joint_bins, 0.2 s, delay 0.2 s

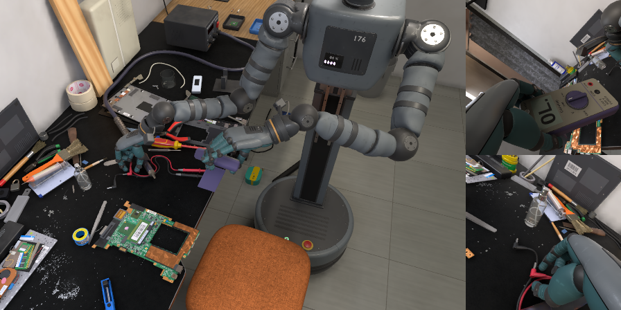R joints 15 15 43 85 -10 -65 36, 406 -540 22, 23 1 -97, 25 -97 5, 9, tips 15 29 124, 15 64 125, 6 43 74, -10 40 66, -21 39 59. L joints 55 2 -65 93 28 -47 11, 464 -220 223, 43 -36 -83, -29 81 -51, 58, tips 19 -12 127, 25 -90 128, 2 -79 130, -13 -77 121, -34 -111 98. Torso joints 711. Camera 1020 -11 907, -64 -21 -74, -32 95 1

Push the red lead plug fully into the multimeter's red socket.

128 128 128 128 128 128 128 25 128 128 128 128 128 128 128 128 128 128 128 128 128 128 128 128 128 128 128 128 128 128 113 128 128 128 128 128 128 128 128 128 128 128 128 128 128 128 128
